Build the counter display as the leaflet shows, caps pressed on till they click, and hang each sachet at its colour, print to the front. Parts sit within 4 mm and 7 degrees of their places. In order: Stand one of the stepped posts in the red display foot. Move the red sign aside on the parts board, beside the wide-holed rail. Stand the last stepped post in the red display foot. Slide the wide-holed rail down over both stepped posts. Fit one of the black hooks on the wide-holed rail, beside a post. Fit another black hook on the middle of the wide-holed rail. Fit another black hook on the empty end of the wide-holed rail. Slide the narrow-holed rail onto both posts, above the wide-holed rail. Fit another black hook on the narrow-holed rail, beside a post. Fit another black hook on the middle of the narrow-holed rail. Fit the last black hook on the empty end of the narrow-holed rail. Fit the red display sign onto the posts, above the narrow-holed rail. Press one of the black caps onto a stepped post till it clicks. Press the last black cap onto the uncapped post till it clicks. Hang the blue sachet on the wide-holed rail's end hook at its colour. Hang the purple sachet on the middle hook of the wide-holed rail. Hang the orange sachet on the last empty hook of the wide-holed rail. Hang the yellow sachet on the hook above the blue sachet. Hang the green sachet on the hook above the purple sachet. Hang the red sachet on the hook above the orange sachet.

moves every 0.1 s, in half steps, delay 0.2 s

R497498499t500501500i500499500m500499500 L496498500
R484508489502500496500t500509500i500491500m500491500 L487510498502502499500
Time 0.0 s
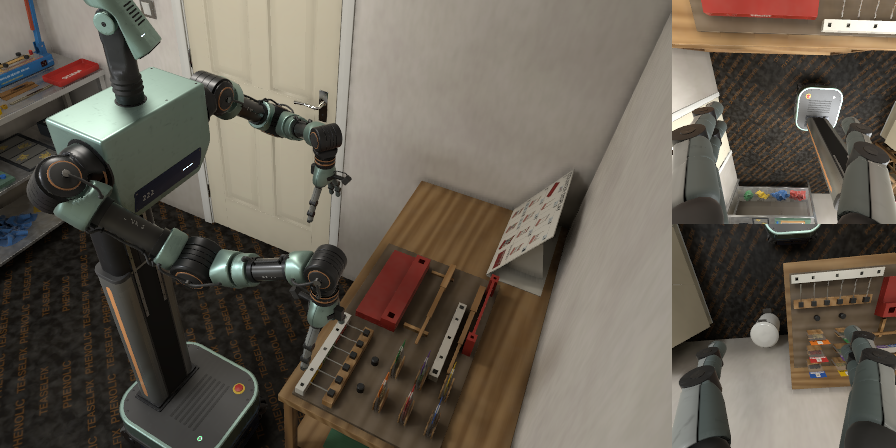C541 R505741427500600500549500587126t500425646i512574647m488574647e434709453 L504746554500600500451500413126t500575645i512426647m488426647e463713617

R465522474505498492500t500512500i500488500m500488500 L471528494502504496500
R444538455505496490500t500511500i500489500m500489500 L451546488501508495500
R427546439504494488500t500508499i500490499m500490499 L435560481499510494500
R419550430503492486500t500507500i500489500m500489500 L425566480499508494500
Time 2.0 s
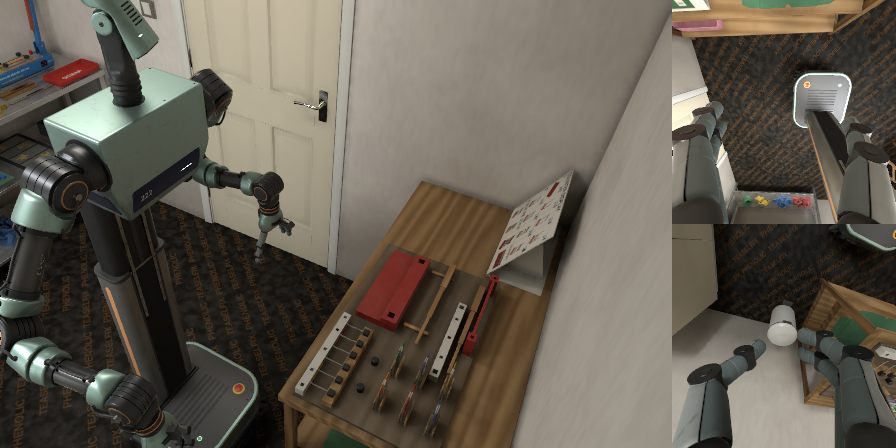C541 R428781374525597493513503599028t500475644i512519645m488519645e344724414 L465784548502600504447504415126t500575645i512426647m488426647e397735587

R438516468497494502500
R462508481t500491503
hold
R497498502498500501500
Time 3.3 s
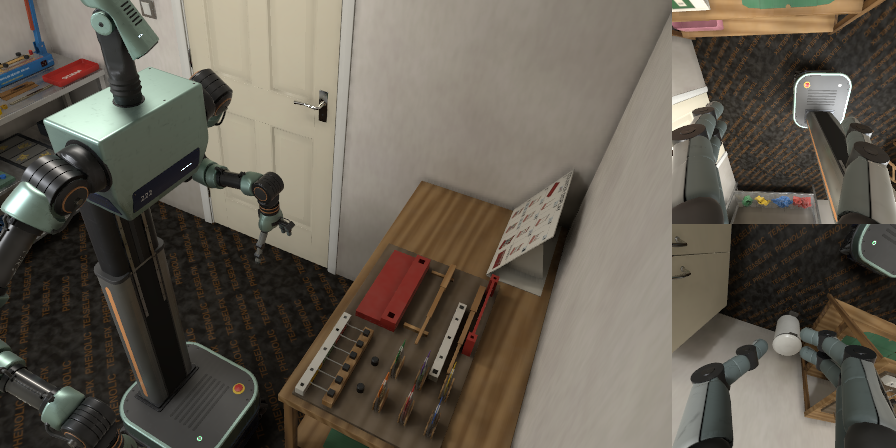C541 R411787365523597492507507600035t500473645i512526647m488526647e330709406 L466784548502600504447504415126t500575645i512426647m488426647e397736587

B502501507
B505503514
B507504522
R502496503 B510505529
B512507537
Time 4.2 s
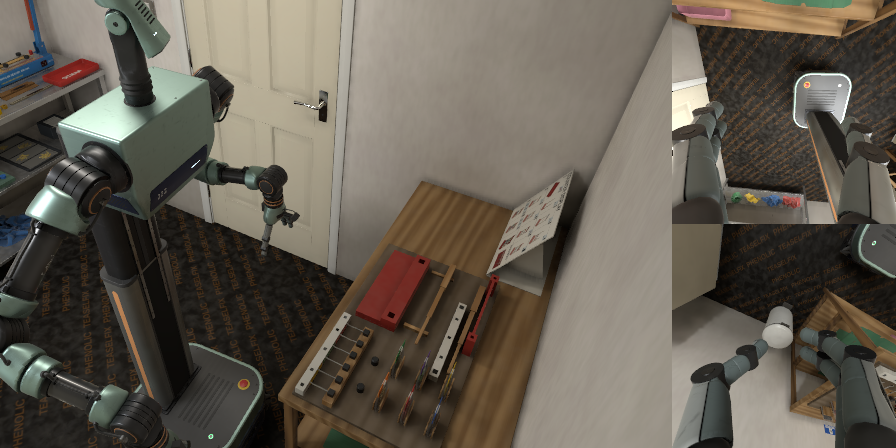C541 R436787370524597494495507600035t500473645i512526647m488526647e351708401 L468784558502600504457504410126t500575645i512426647m488426647e396735589

B521513567
L502500503 B522514571
B524514575
B526515580
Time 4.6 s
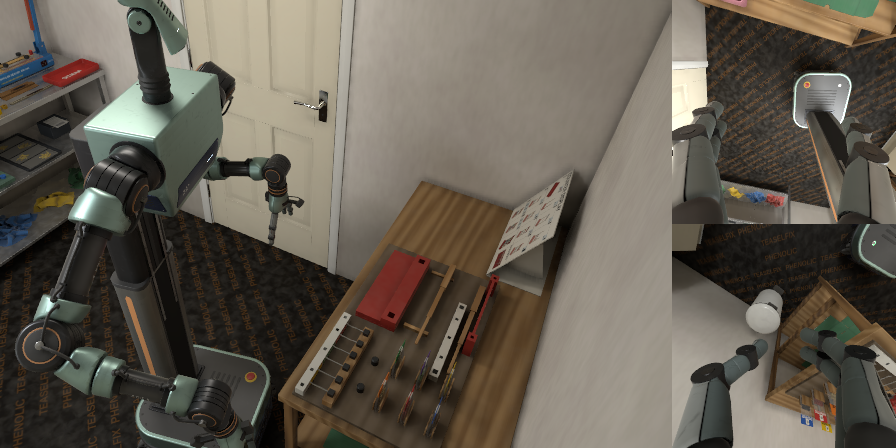C541 R470787382525597499478507597035t500473645i512526647m488526647e381708398 L470784572501600504474504404126t500575645i512426647m488426647e393735591

B526516582
B526517585
B527517586
B527517587
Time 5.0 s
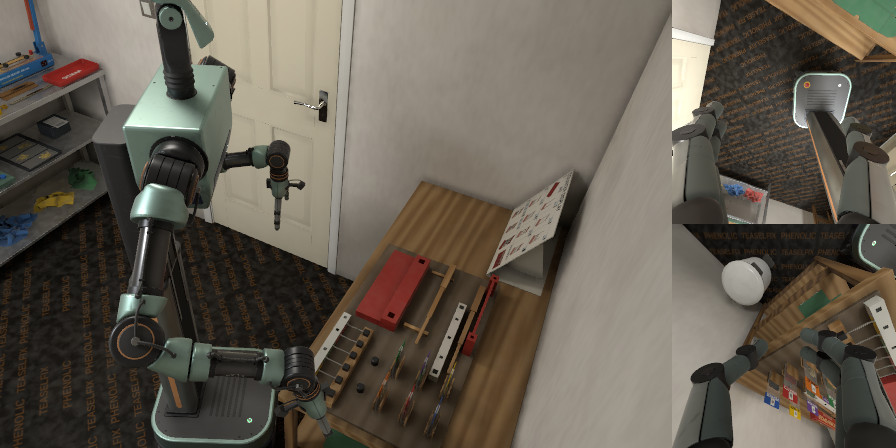C541 R512787407524597504457507590035t500473645i512526647m488526647e421708402 L468784592500600504496504400126t500575645i512426647m488426647e390735593

B528517588
B527517588
B527517588
B527517586
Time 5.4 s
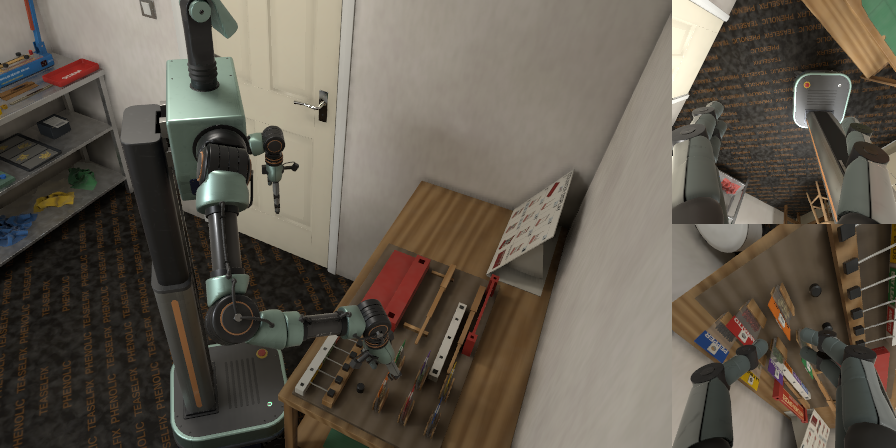C541 R550787444522597510436507576035t500473645i512526647m488526647e463708417 L461784613499600504521504402126t500575645i512426647m488426647e385735594

B526516583
B526516583
B525515578
B524514573
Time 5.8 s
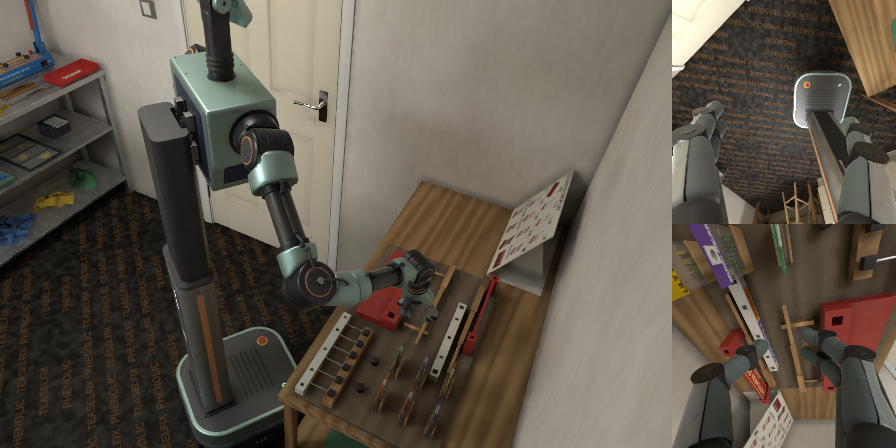C541 R577787490519597515419507558035t500473645i512526647m488526647e500708442 L449784631498600504545504411126t500575645i512426647m488426647e380735594

B523514571
B520512564
B519512561
B517510555
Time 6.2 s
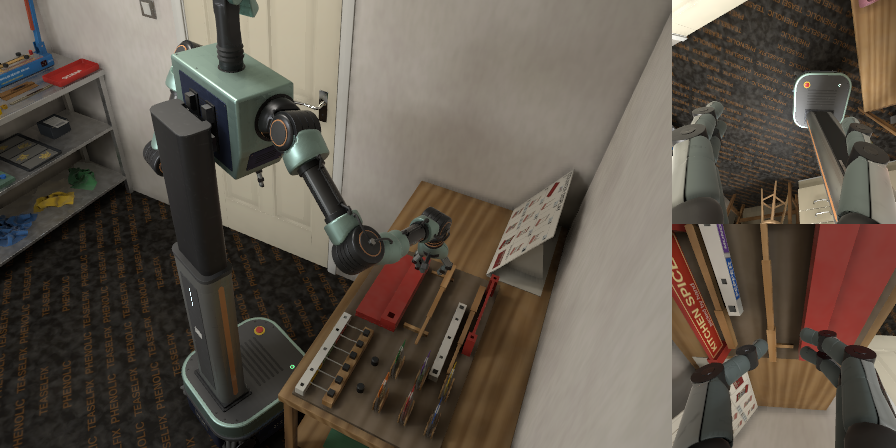C541 R591787534515597519408507539035t500473645i512526647m488526647e526708470 L436784644497600503563504422126t500575645i512426647m488426647e376735592

B515509548
B514508543
B512507536
B509505527
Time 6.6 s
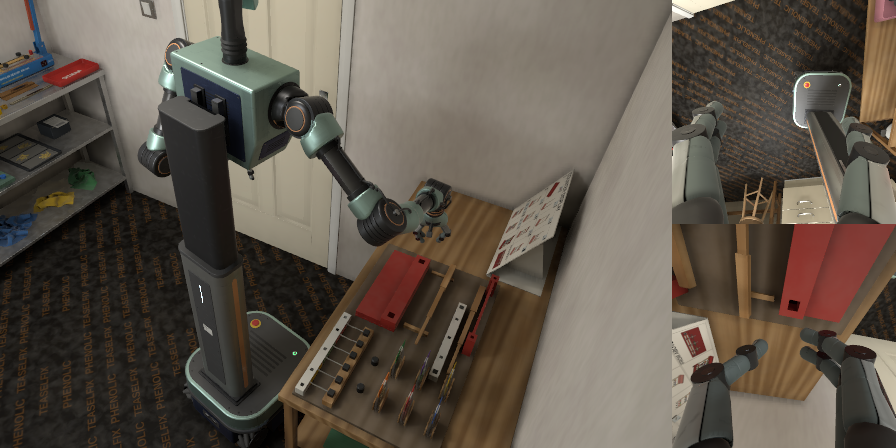C541 R595786568512597521403507523035t500473645i512526647m488526647e541708495 L424784652497600503575504434126t500575645i512426647m488426647e373735591

B506503521
B504502513
hold
hold
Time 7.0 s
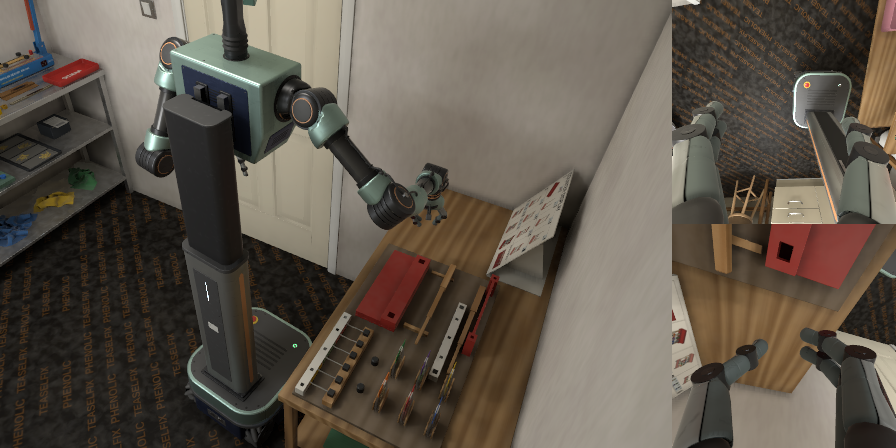C541 R595787587510597522401507515035t500473645i512526647m488526647e547708509 L417784655496600502580504440126t500575645i512426647m488426647e372735590

hold
hold
hold
R508508479498506501500
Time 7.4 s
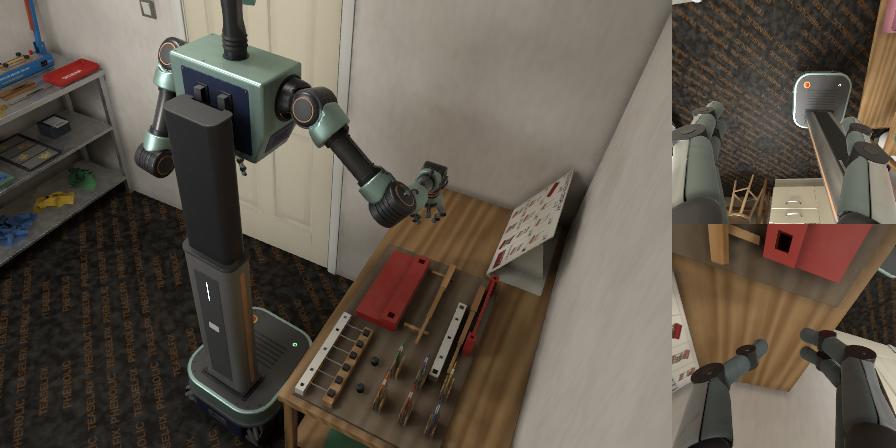C541 R594786588510597522401507514035t500473645i512526647m488526647e548708510 L416784655496600502581504441126t500575645i512426647m488426647e372735590

R519520451498510504500
R532534422497516507500
R538540409498522508500
R541542402497524507500
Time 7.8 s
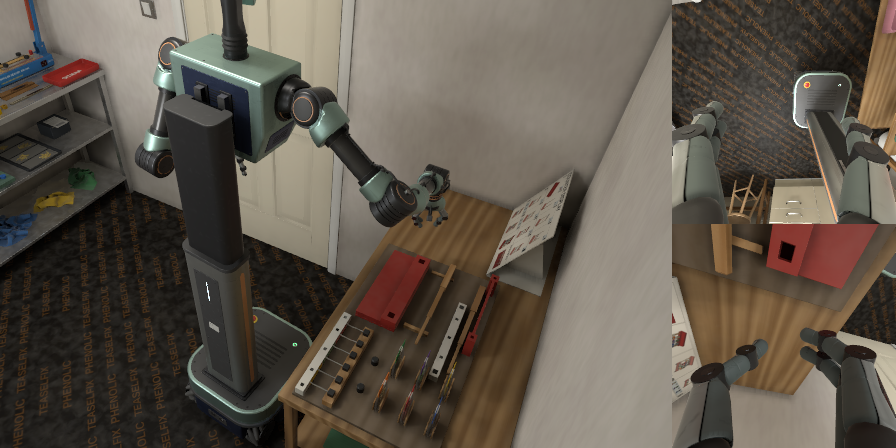C541 R597789584510597521402506517035t500473645i512526647m488526647e549706509 L416784655496600502581504441126t500575645i512426647m488426647e372735590

R538540402499524505500
R535540404502524503500
R532538407501524502500
R526536428500520500500
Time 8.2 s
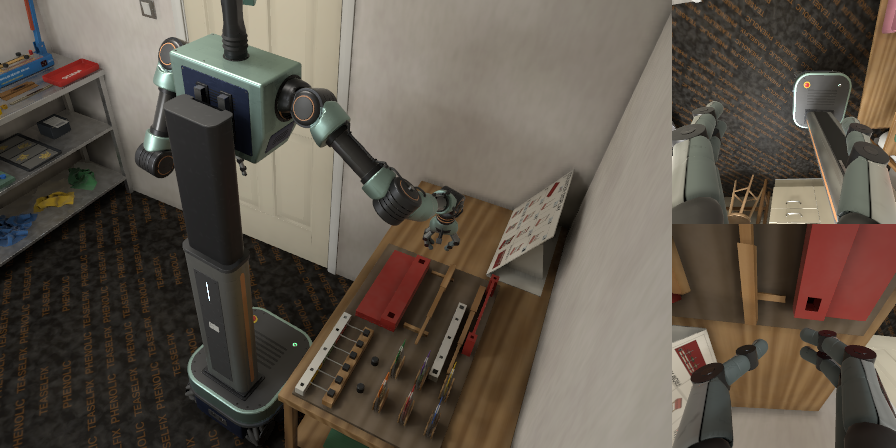C541 R605798564507598519406501533035t500473645i512526647m488526647e550702506 L416784655496600502581504441126t500575645i512426647m488426647e372735590

R517530455502512499500
R505524478501506497500
R499514494499502498500
R498508501
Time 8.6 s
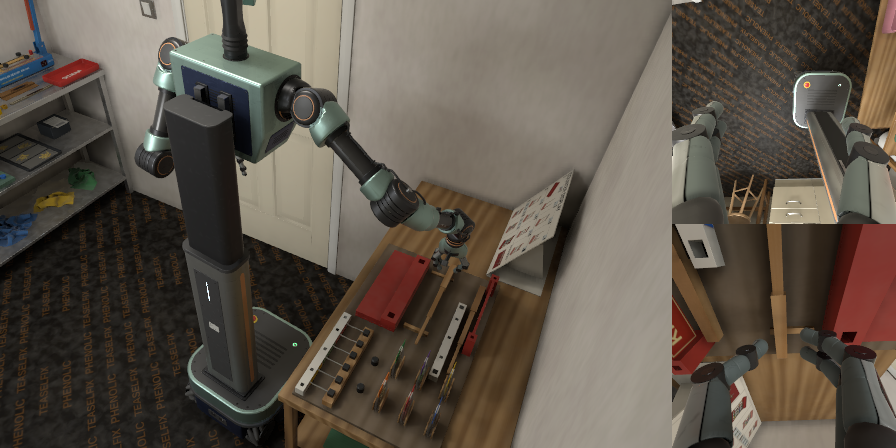C541 R611806549509598519411499546035t500473645i512526647m488526647e548704506 L416784655496600502581504441126t500575645i512426647m488426647e372735590

R498502501
hold
hold
hold
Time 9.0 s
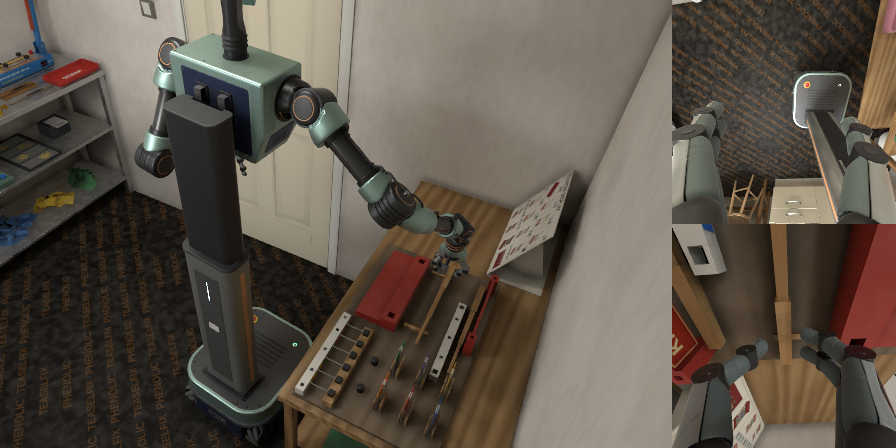C541 R611808548510598519411500547035t500473645i512526647m488526647e547706507 L416784655496600502581504441126t500575645i512426647m488426647e372735590

R498498501
hold
R498510501
R498532501
R498548501
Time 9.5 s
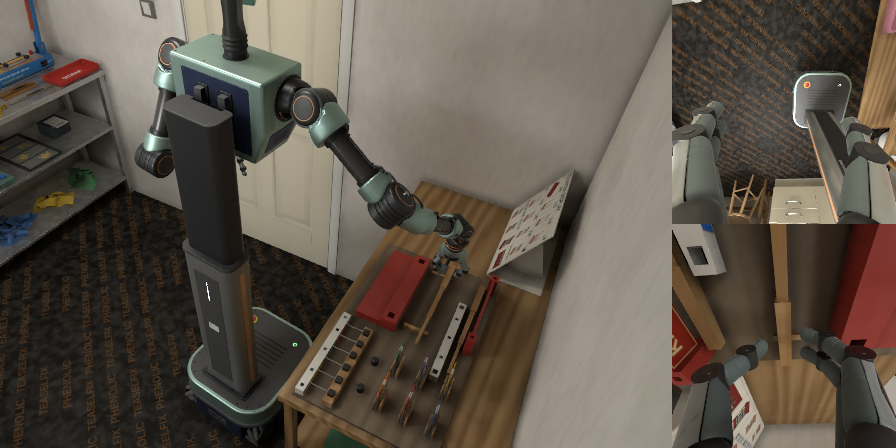C541 R611809548510598518411500546035t500473645i512526647m488526647e547707507 L416784655496600502581504441126t500575645i512426647m488426647e372735590

R498548501
R497540499
R496526500
R496512500
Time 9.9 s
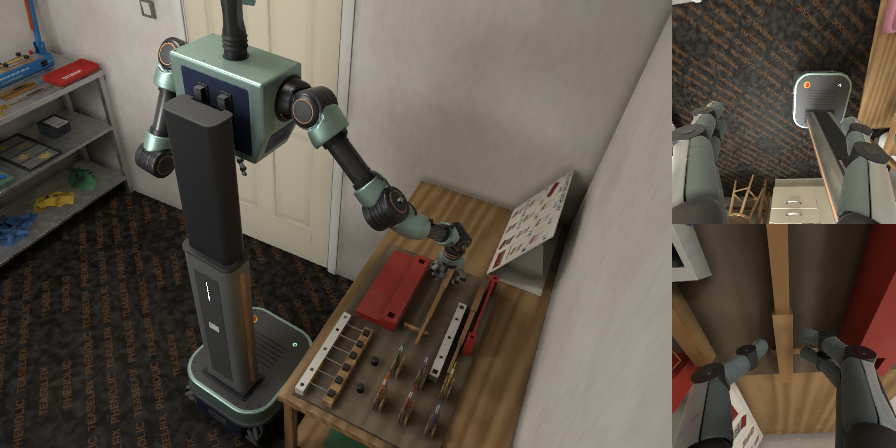C541 R611818548509598519411500546035t500473645i512526647m488526647e544715513 L416784655496600502581504441126t500575645i512426647m488426647e372735590

hold
hold
hold
hold
hold
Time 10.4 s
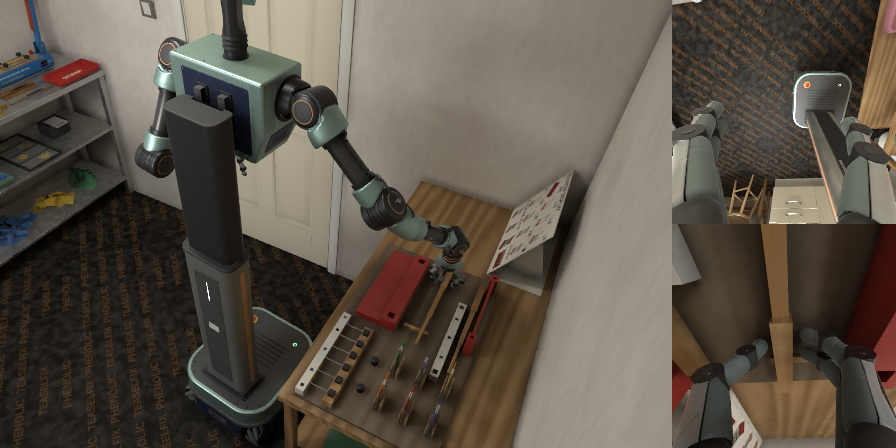C541 R611821548510598519411500546035t500473645i512526647m488526647e544718517 L416784655496600502581504441126t500575645i512426647m488426647e372735590

R500496500
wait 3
Rt500505500i500495500m500495500
hold
Ri500495500m500495500
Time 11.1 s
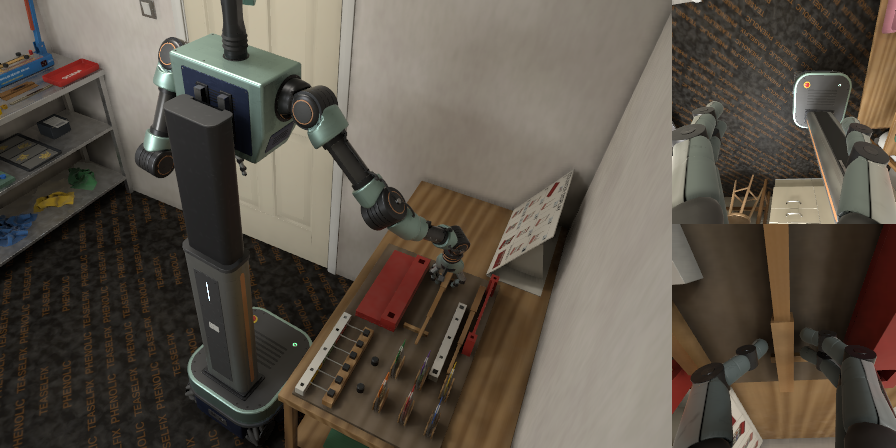C541 R611821548510598518411500546035t500473645i512526647m488526647e544717517 L416784655496600502581504441126t500575645i512426647m488426647e372735590

Rt500505500i500495500m500495500
Rt500504500i500495500m500495500
Rt500504500i500495500m500495500
Rt500504500i500495500m500495500
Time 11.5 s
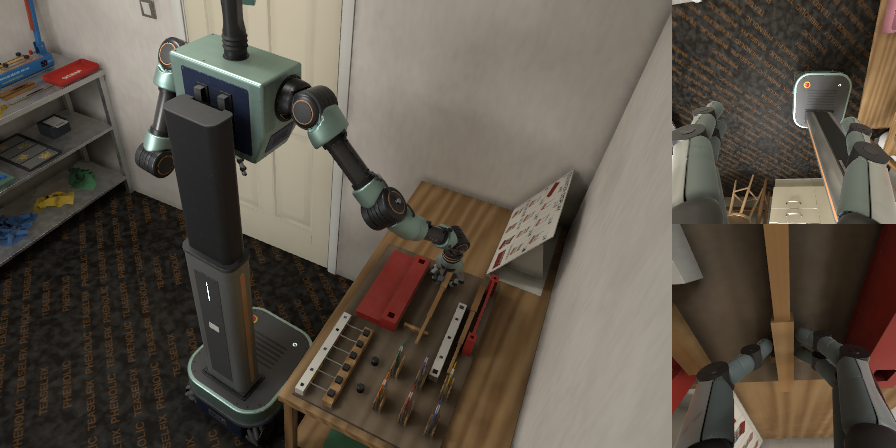C541 R611821548510598518411500546023t500479645i512520647m488520647e544717517 L416784655496600502581504441126t500575645i512426647m488426647e372735590

Rt500505500i500495500m500495500
Rt500501500i500499500m500499500
Rt500508496i500494497m500494497
Rt500516493i500488495m500488495
Rt500521490i500484493m500484493
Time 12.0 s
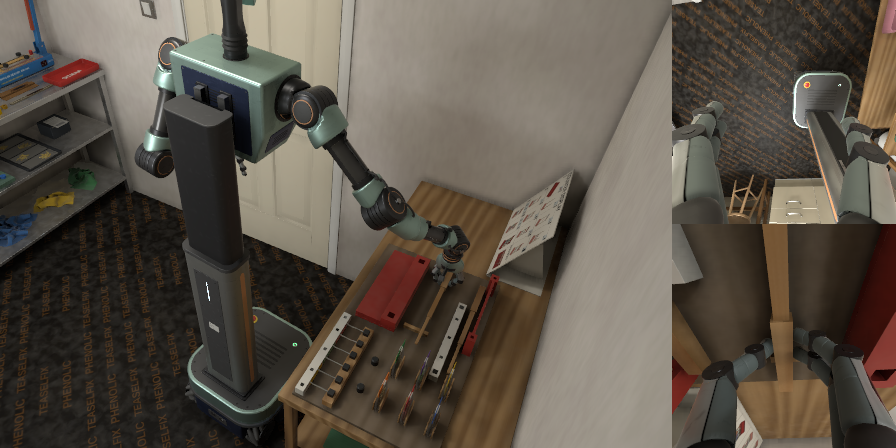C541 R611821548510598518411500546017t500482646i512516647m488516647e544717517 L416784655496600502581504441126t500575645i512426647m488426647e372735590

R500486500
R500464500i500484493m500484493
R497444499
R497434499499498498500
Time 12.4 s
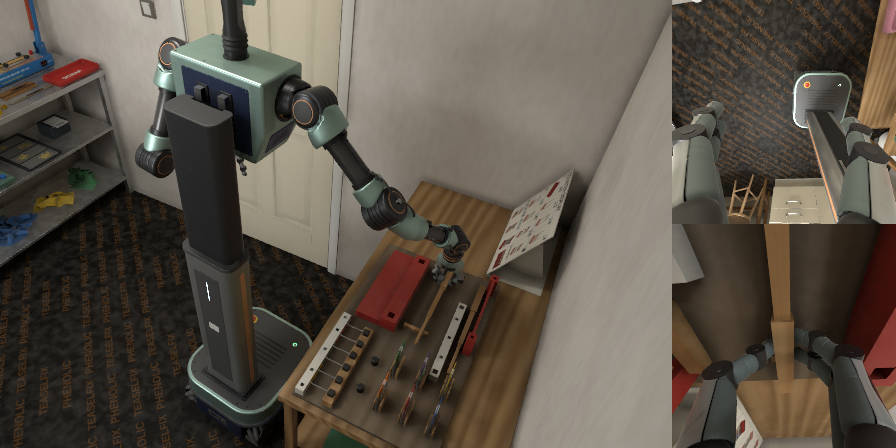C541 R612819548510598519412500547014t500484645i512515646m488515646e544717516 L416784655496600502581504441126t500575645i512426647m488426647e372736590

R495444503493492497500
R494466506486482497500
R493484507480474494500
R494492506479470492500
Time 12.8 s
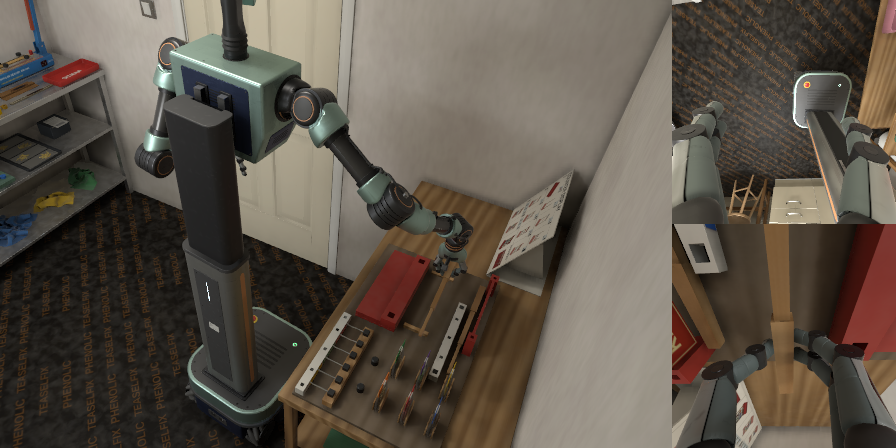C541 R611808548511598516410503543014t500484645i512515646m488515646e546707508 L416783655496600502581504441126t500575645i512426647m488426647e372735590

R494496506478470490500
R498496504478470490500
R498494504477470489500
R497494502477472489500
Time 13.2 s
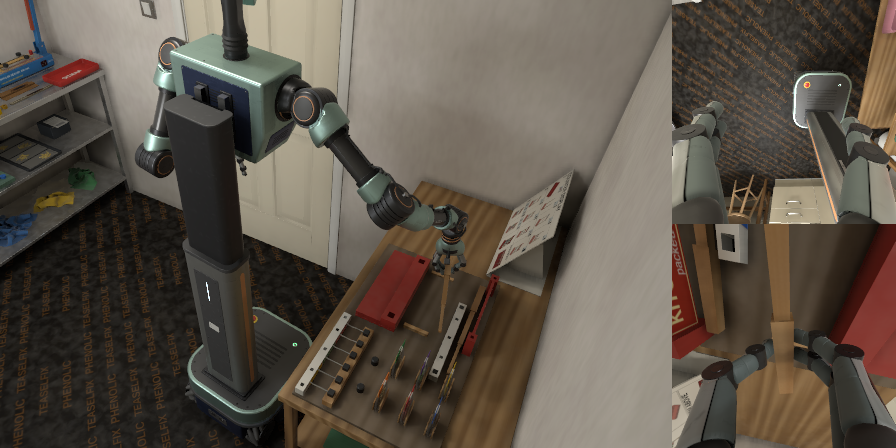C541 R610807549514599503403513522014t500484645i512515646m488515646e546708508 L416784655496600502581504441126t500575645i512426647m488426647e372735590

R499492503477474489500
R500492504476472487500
R500490504474472485500
R500488504476474484500
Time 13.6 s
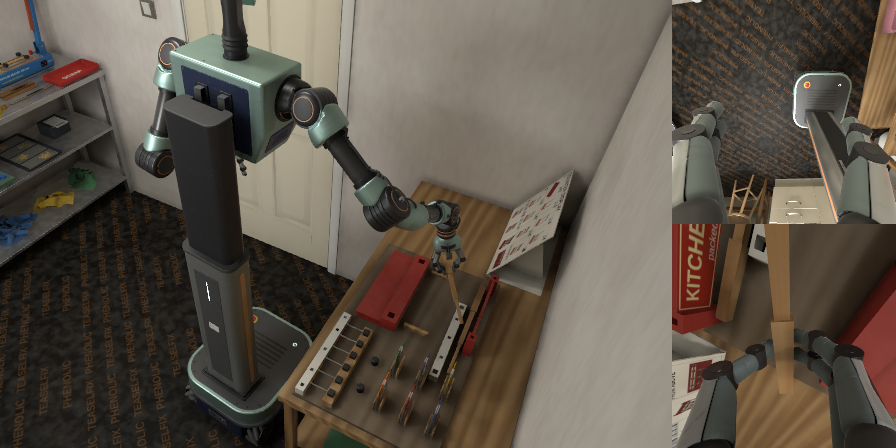C541 R611806549523597490403523499014t500484645i512515646m488515646e544711509 L416784655496600502581504441126t500575645i512426647m488426647e372735590

R501486506476476484500
R501484509476476484500
R500482512475476482500
R498480513472476482500
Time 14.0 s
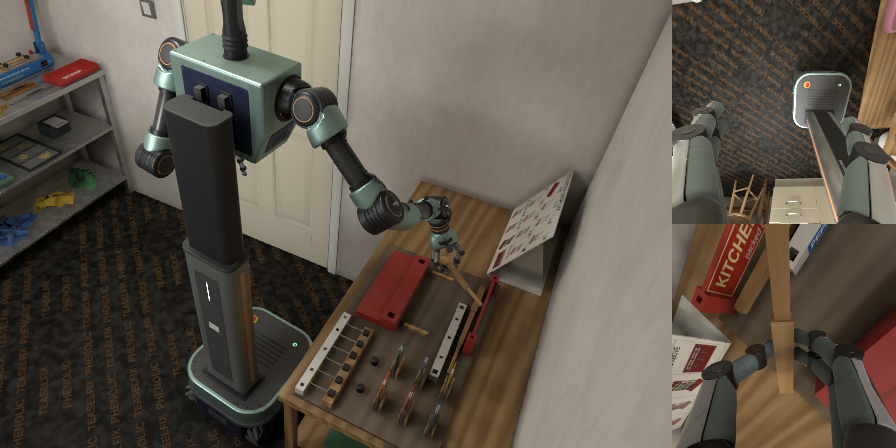C541 R612804550536591479408531476014t500484645i512515646m488515646e541716511 L416784655496600502581504441126t500575645i512426647m488426647e372735590

R495480515472478482500
R493476516474480481500
R489476516473480479500
R486474516471482480500
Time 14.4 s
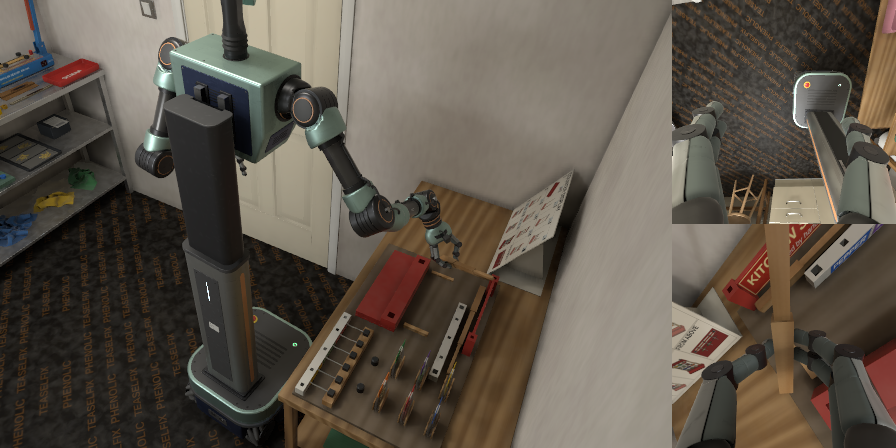C541 R612800553551580470418536455014t500484645i512515646m488515646e536722513 L416784655496600502581504441126t500575645i512426647m488426647e372735590

R482474516471484480500
R478472518471484480500
R471474518469486479500
R466474516468488482500
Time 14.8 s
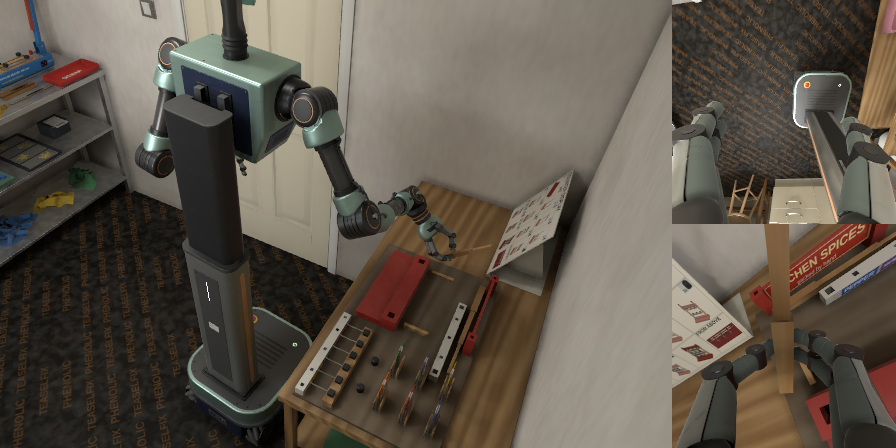C541 R610795556566566463430536438014t500484645i512515646m488515646e528728517 L416784655496600502581504441126t500575645i512426647m488426647e372735590

R463476516466488483500
R459478518465488484500
R457482517464490487500
R458484519465490489500
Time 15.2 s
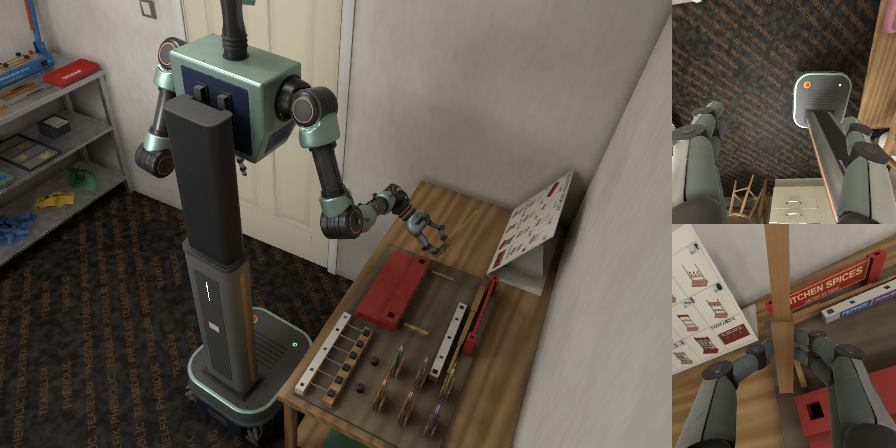C541 R603790559577547457440527425014t500484645i512515646m488515646e517735522 L416784655496600502581504441126t500575645i512426647m488426647e372735590

R458490519465490489500
R460494520466488490500
R468500520470488493500
R477508516476492496500
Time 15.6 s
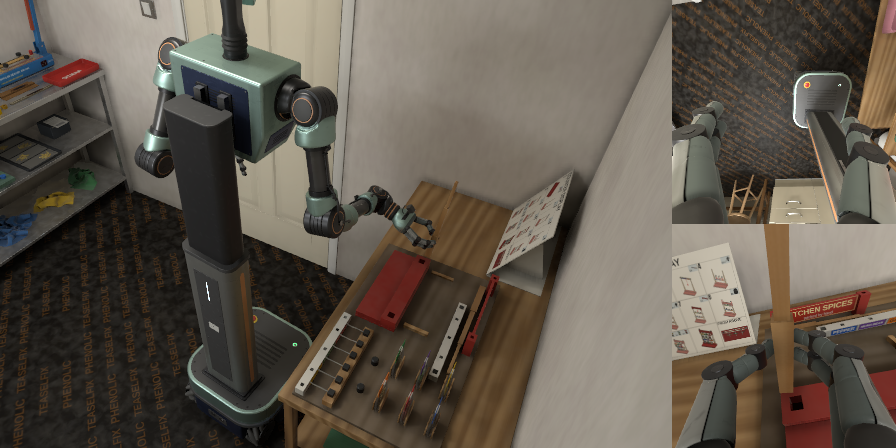C541 R595787563583530453447512416014t500484645i512515646m488515646e505740530 L416784655496600502581504441126t500575645i512426647m488426647e372735590

R487514510486494497500
R495516503
R497514499
R500508500
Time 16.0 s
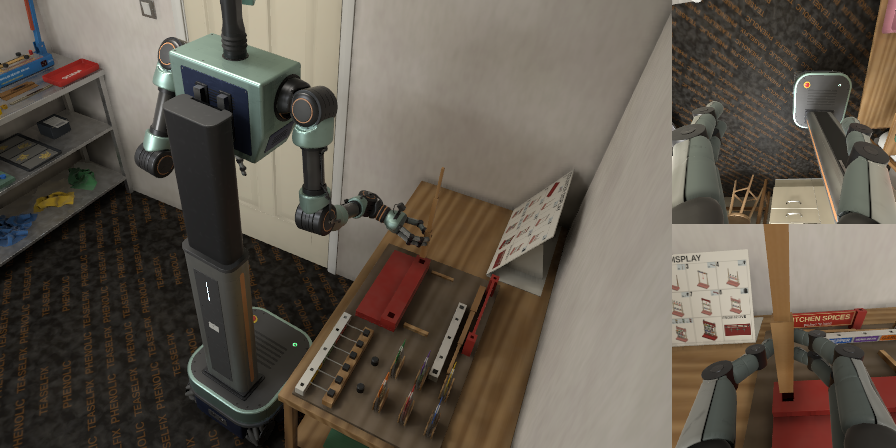C541 R591789566586520454453500412014t500484645i512515646m488515646e499742535 L416784655496600502581504441126t500575645i512426647m488426647e372735590

hold
hold
R499498498
hold
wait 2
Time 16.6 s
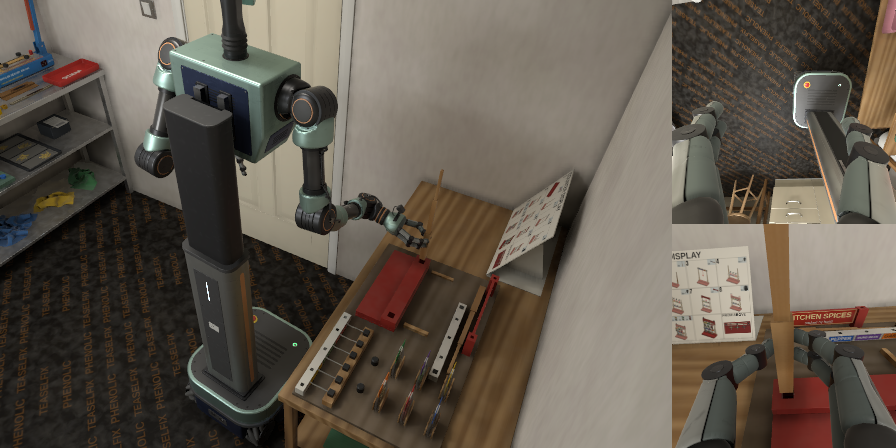C541 R591791566586520454453500412014t500484645i512515646m488515646e499742536 L416784655496600502581504441126t500575645i512426647m488426647e372735590

R499508498498502501500
R499516498498504501500
R497518499
R499514498
R500516500
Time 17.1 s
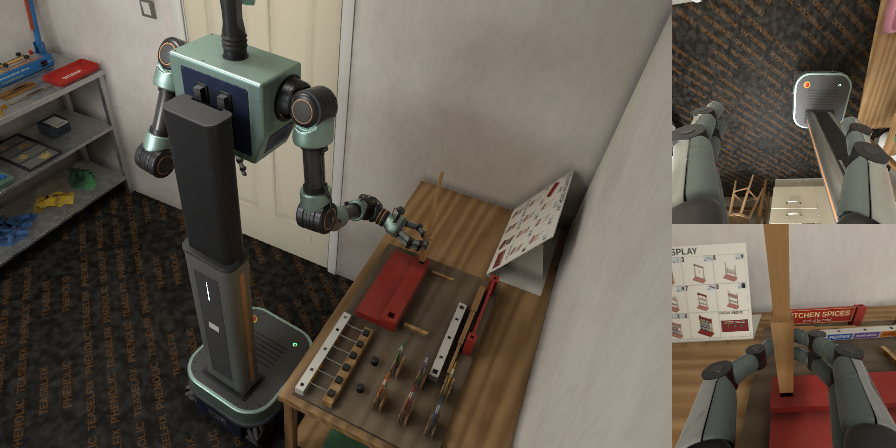C541 R591793566586520452451500413014t500484645i512515646m488515646e500743537 L416784655496600502581504441126t500575645i512426647m488426647e372735590

R500516500
R497510499
hold
hold
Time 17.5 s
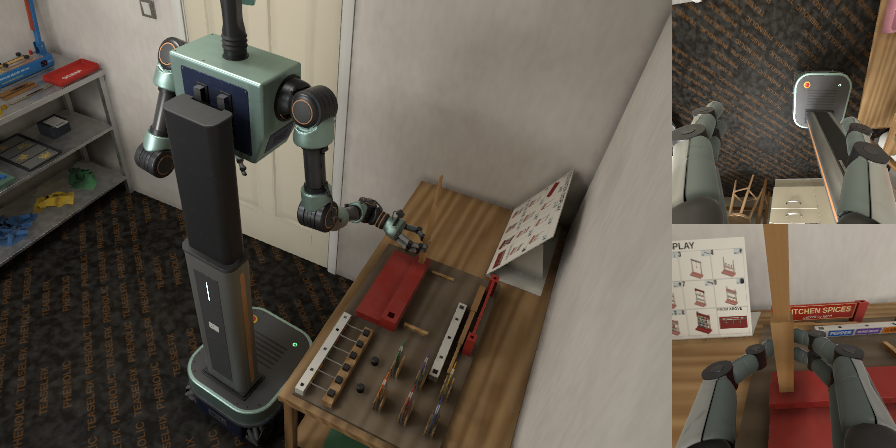C541 R591796566585520452451500413014t500484645i512515646m488515646e500743540 L416784655496600502581504441126t500575645i512426647m488426647e372735590

hold
hold
R499500498
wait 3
R499512498
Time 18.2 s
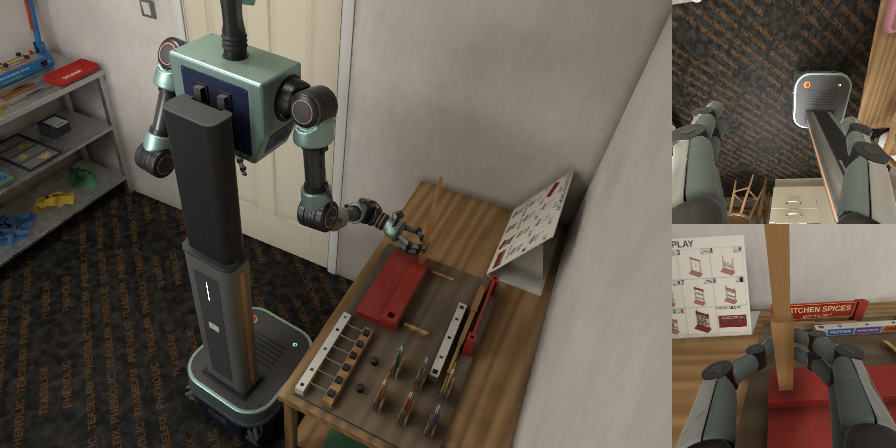C541 R591797566585521452451500413014t500484645i512515646m488515646e500743540 L416784655496600502581504441126t500575645i512426647m488426647e372735590

R499526498
R497530499
R498524501
R497518499
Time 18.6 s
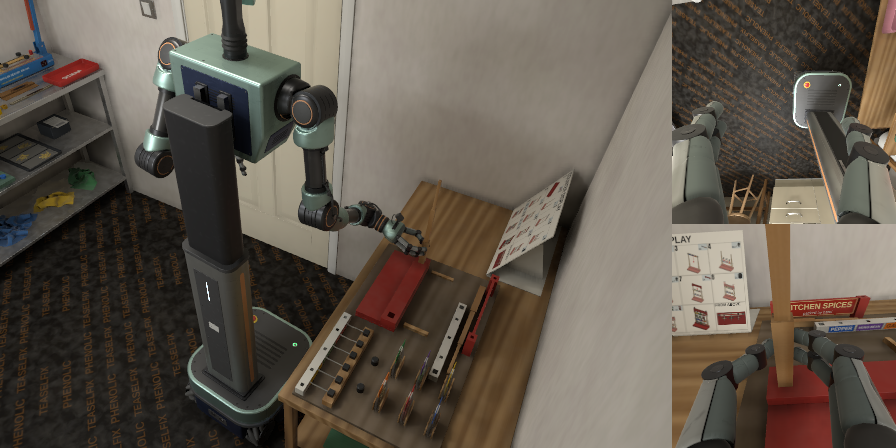C541 R591800566585520452451500413014t500484645i512515646m488515646e501743541 L416784655496600502581504441126t500575645i512426647m488426647e372735590

R499510498
hold
R499500498
hold
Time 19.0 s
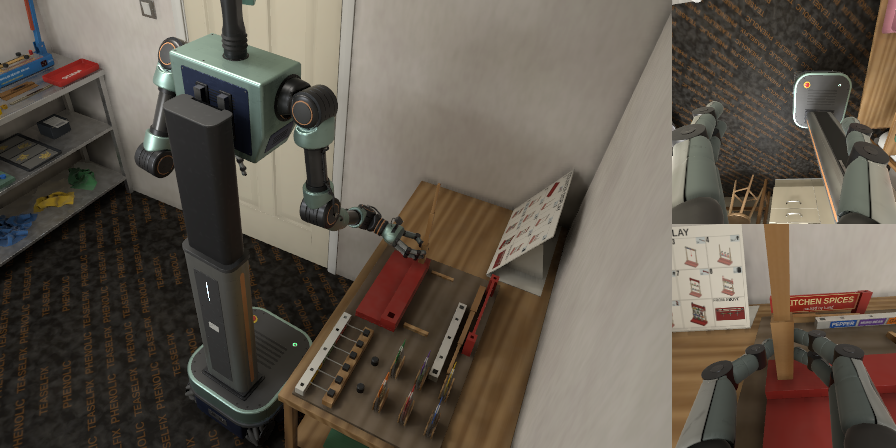C541 R591804566586520452451500413014t500484645i512515646m488515646e502743544 L416784655496600502581504441126t500575645i512426647m488426647e372735590

hold
R499502498t500510496i500492497m500492497
Rt500499500i500499500m500499500
Rt500498500i500501500m500501500
Rt500498500i500503500m500503500
Rt500497500i500504500m500504500
Rt500496500i500506500m500506500
Rt500495500
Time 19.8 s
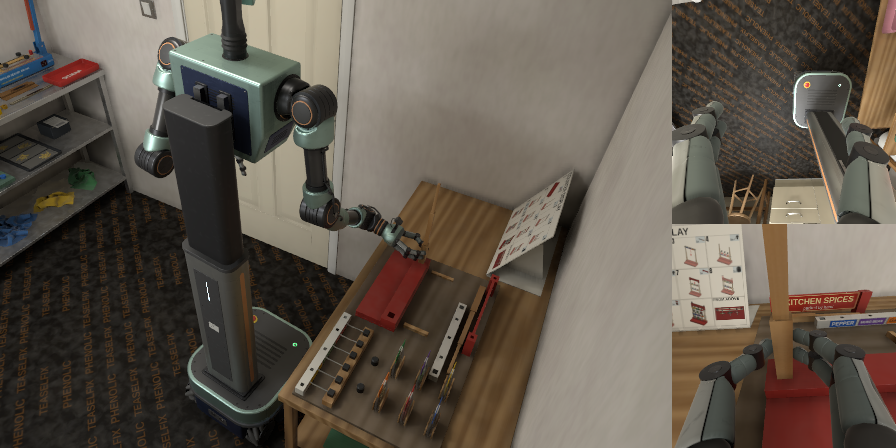C541 R591804566585521452451500413019t500481645i512517646m488516646e502743544 L416784655496600502581504441126t500575645i512426647m488426647e372735590

Rt500497500
Rm500502500
Ri500501500
hold
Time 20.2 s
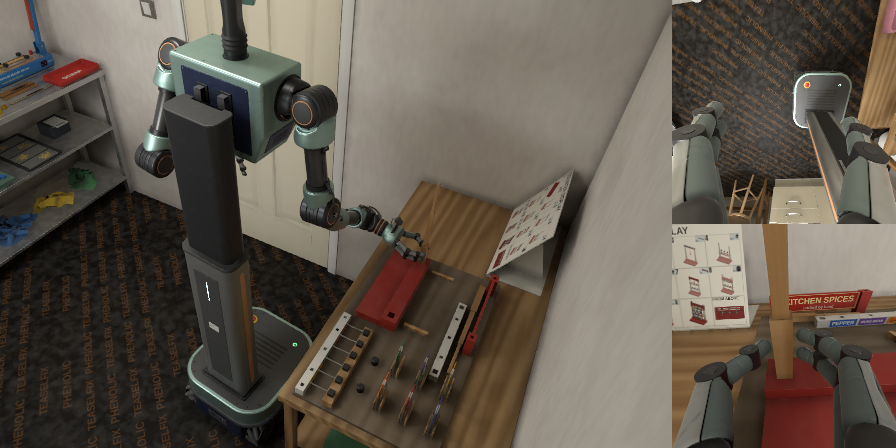C541 R591804566585521452451500413028t500476645i512522646m488522646e502743544 L416784655496600502581504441126t500575645i512426647m488426647e372735590

hold
hold
hold
hold
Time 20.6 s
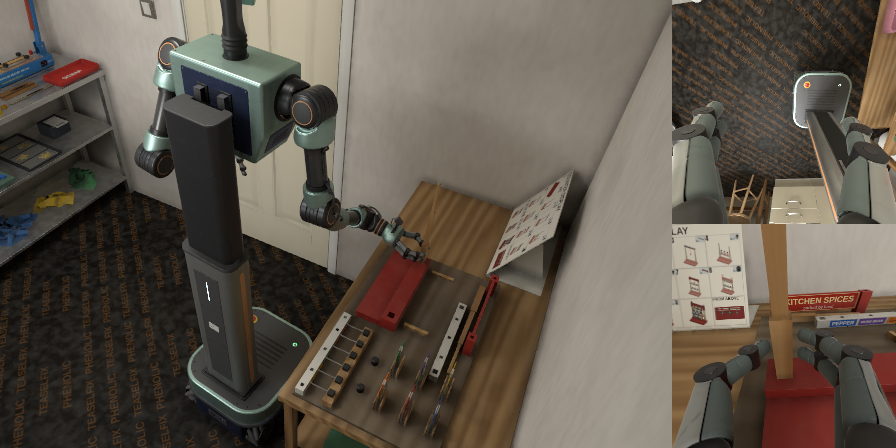C541 R591804566585521452451500413030t500476645i512523646m488523646e502743544 L416784655496600502581504441126t500575645i512426647m488426647e372735590

hold
hold
hold
hold
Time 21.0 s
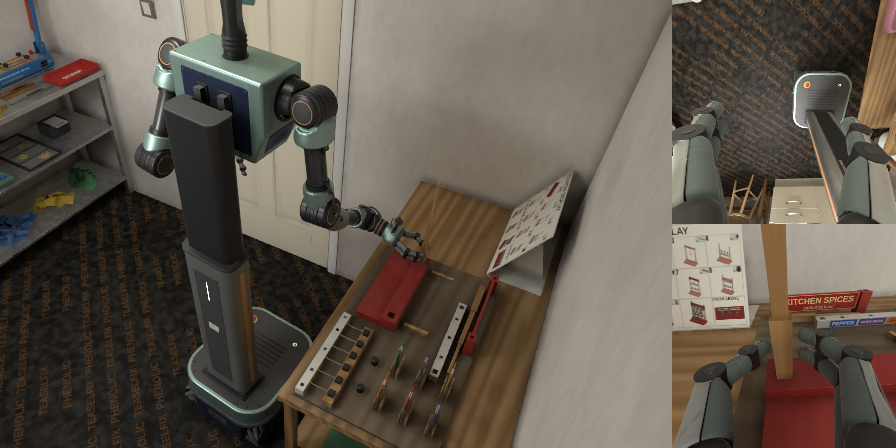C541 R591804566585521452451500413030t500476645i512523646m488523646e502743544 L416784655496600502581504441126t500575645i512426647m488426647e372735590

hold
hold
hold
hold
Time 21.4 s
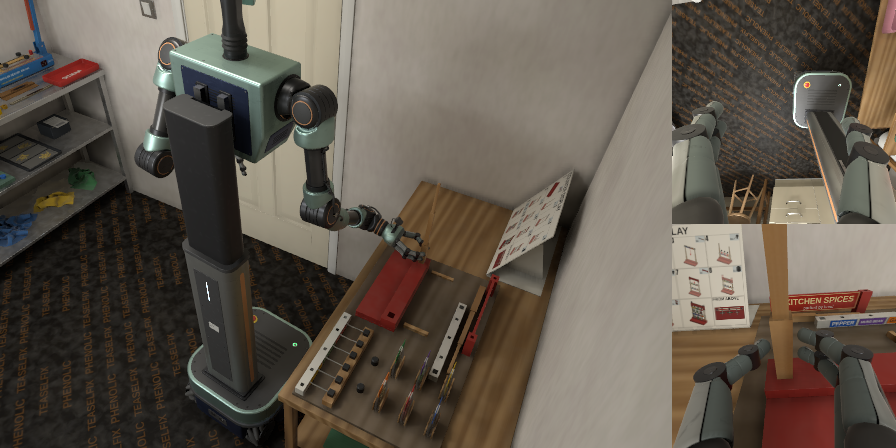C541 R591804566585521452451500413030t500476645i512523646m488523646e502743544 L416784655496600502581504441126t500575645i512426647m488426647e372735590

R480494510t500503500i500497500m500497500
R460488522t500504499i500496499m500497499
R444482527t500502500i500497500m500497500
R440480518503504498500t500505499i500496499m500496499
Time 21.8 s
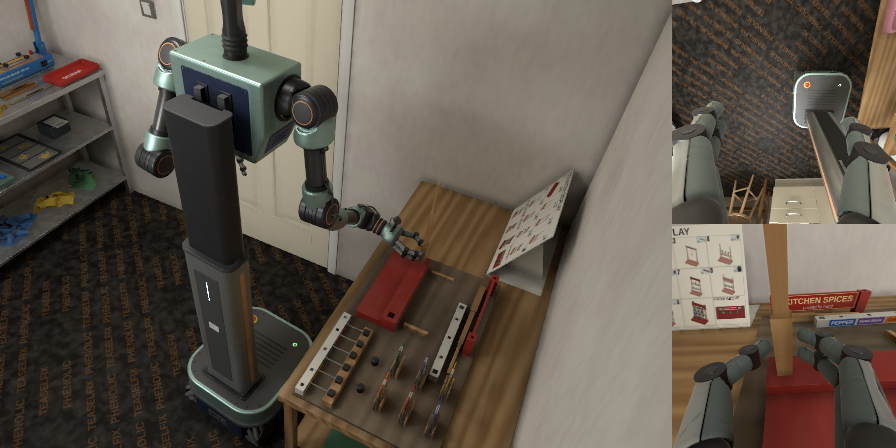C541 R588804567585521452451500413027t500477645i512522646m488522646e501743544 L416784655496600502581504441126t500575645i512426647m488426647e372735590

R450484476512512500500t500512496i500491497m500490497
R466488434524518504500t500502500i500498500m500498500
R489496409530520507500t500497501i500503501m500502501
R508502401533520508500t500493503i500505502
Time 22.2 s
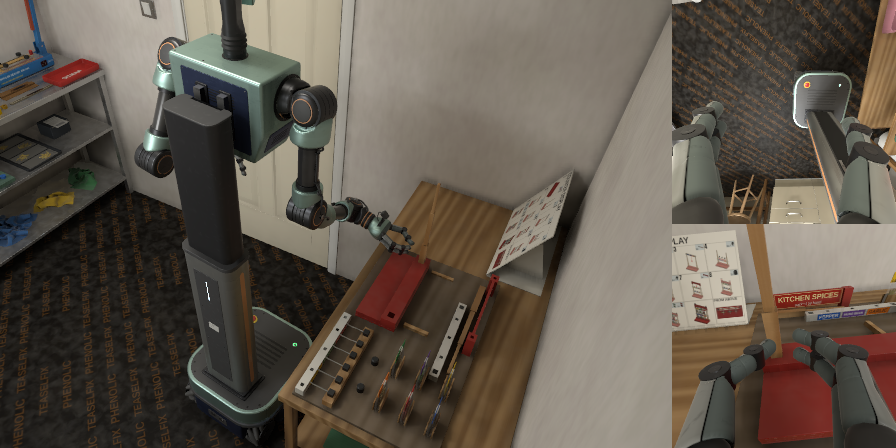C541 R577800567583524449447504415013t500485643i512515645m488515645e492743543 L416784655496600502581504441126t500575645i512426647m488426647e372735590

R528506408534518510500
R540510412534516514500
R550512420533516515500
R552512428529518517500
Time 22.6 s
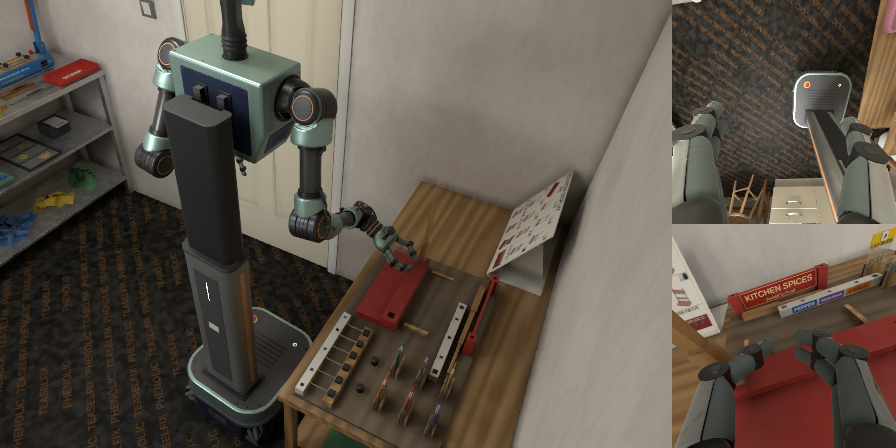C541 R580801547574542447435520426022t500480645i512519646m488519646e495739525 L416784655496600502581504441126t500575645i512426647m488426647e372736590

R553512433526520519500
R553510437525522522500
R544506442522526521500
R539502448521528520500
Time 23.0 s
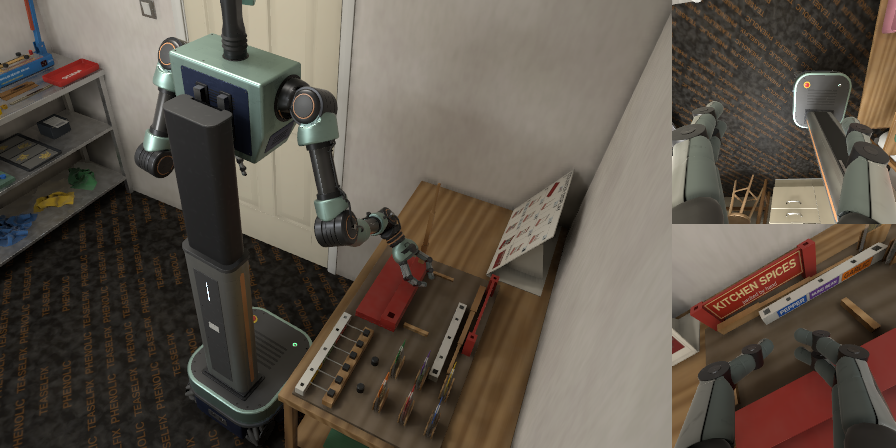C541 R590805533561561449424525440023t500479646i512519646m488519646e513729509 L416784655496600502581504441126t500575645i512426647m488426647e372735590

R529500456519532516500
R526496463518532515500
R522492470517534513500
R518490475517534513500
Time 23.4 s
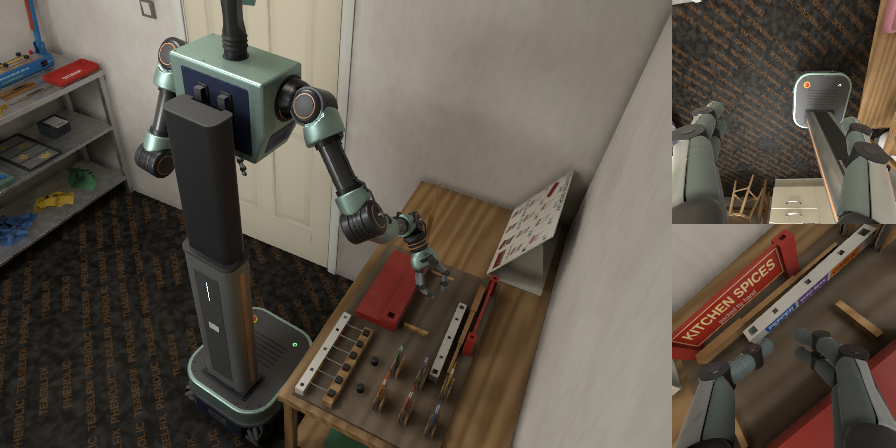C541 R598806522541575448411522461023t500479646i512519646m488519646e530718503 L416784655496600502581504441126t500575645i512426647m488426647e372735590

R517488482518534510500
R518486487520534509500
R515484493520536509500
R513480499519534507500
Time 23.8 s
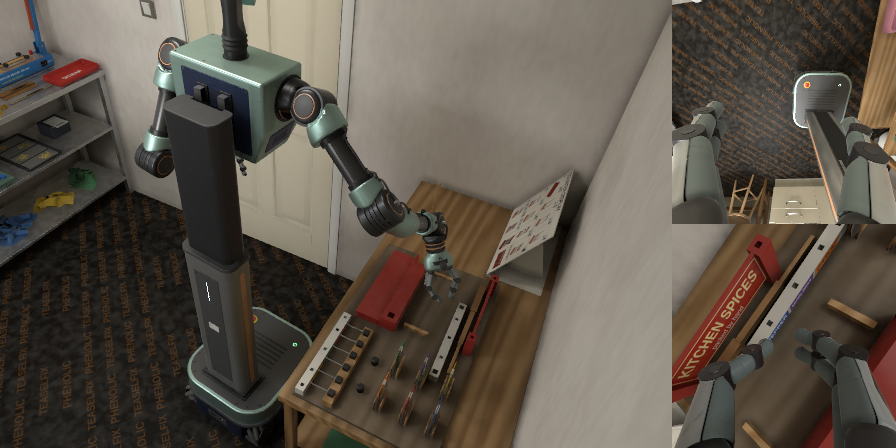C541 R602804517522584451403518486023t500479646i512519646m488519646e540710503 L416784655496600502581504441126t500575645i512426647m488426647e372735590

R514478503519534507500
R515476505519534507500
R518472510520534506500
R519470516519534505500
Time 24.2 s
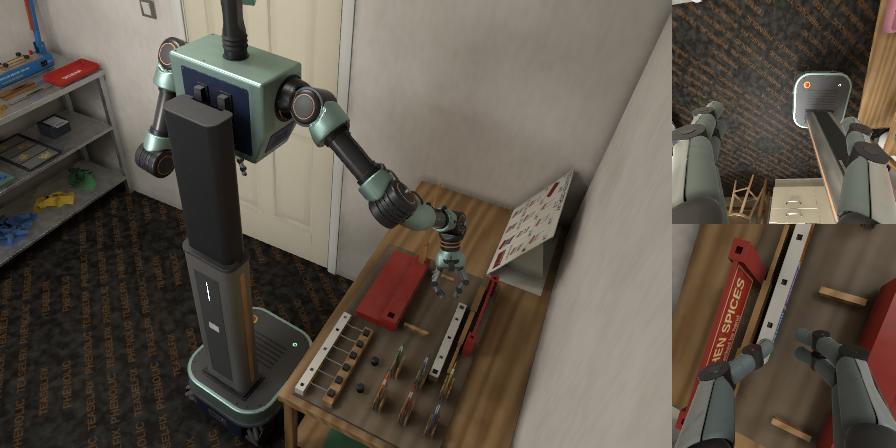C541 R605801517506591459402512513023t500479646i512519646m488519646e547703504 L416784655496600502581504441126t500575645i512426647m488426647e372735590

R520466521521532504500
R518466522521530504500
R516470518516522504500
R512476516514516503500
